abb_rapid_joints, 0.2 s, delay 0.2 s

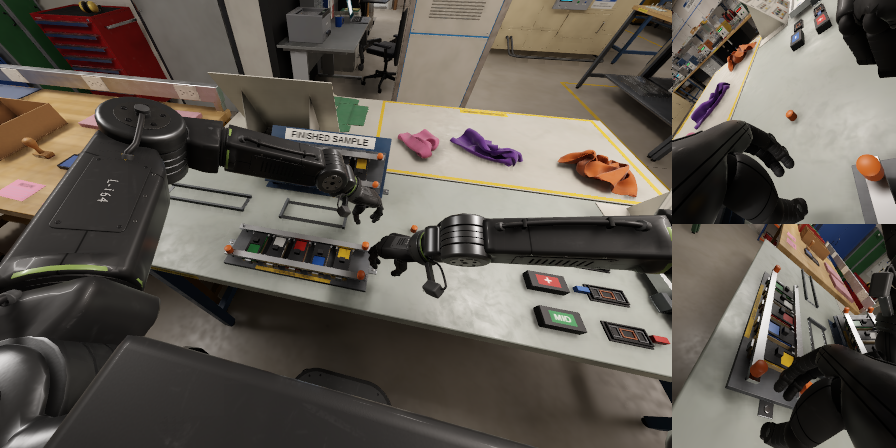R joints 98 43 -119 128 62 -34 29, 387 -39 955, 0 0 -100, 36 93 0, 30, tips 12 18 105, 20 61 105, 5 61 105, -9 34 54, -19 33 48. L joints 97 30 -117 98 87 -30 9, 525 24 947, -1 1 -100, -50 87 1, 30, tips 12 -18 104, 20 -60 105, 5 -61 105, -9 -34 55, -18 -33 50. Torso joints 763. Base. Camera 128 17 1426, 60 14 -79, 22 -97 0
T_ROB_R: MoveAbsJ [98.4,42.9,-118.6,128.4,62.0,-34.0,28.7], vmax, fine, tool0;
T_ROB_R: g_MoveTo 29.9;
T_ROB_R: Set_thumb [12.1,18.1,104.6];
T_ROB_R: Set_index [19.8,60.7,105.1];
T_ROB_R: Set_middle [5.2,60.5,105.2];
T_ROB_R: Set_ring [-8.7,34.3,53.6];
T_ROB_R: Set_little [-18.5,33.1,47.7];
T_ROB_L: MoveAbsJ [96.8,30.3,-116.9,97.5,87.4,-29.9,9.0], vmax, fine, tool0;
T_ROB_L: g_MoveTo 29.9;
T_ROB_L: Set_thumb [12.3,-18.2,104.3];
T_ROB_L: Set_index [19.7,-60.4,105.2];
T_ROB_L: Set_middle [4.8,-61.0,105.3];
T_ROB_L: Set_ring [-8.5,-33.6,55.5];
T_ROB_L: Set_little [-18.3,-32.5,50.2];
Set_torso [763.2];
Set_base [0.0,0.0,0.0];

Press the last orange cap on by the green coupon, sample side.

T_ROB_R: MoveAbsJ [105.2,64.8,-123.2,123.6,91.9,-33.6,-12.1], vmax, fine, tool0;
T_ROB_R: Set_thumb [12.1,18.2,104.6];
T_ROB_R: Set_index [20.6,61.1,105.6];
T_ROB_R: Set_middle [5.0,60.9,105.2];
T_ROB_R: Set_ring [-8.7,34.6,54.6];
T_ROB_R: Set_little [-18.0,33.0,50.3];
T_ROB_L: MoveAbsJ [92.1,6.8,-113.8,74.0,87.7,-32.1,17.5], vmax, fine, tool0;
T_ROB_L: g_MoveTo 29.3;
T_ROB_L: Set_thumb [12.4,-18.2,104.3];
T_ROB_L: Set_index [20.5,-60.9,104.5];
T_ROB_L: Set_ring [-8.6,-33.5,55.5];
T_ROB_L: Set_little [-18.1,-32.5,50.2];
Set_torso [762.4];
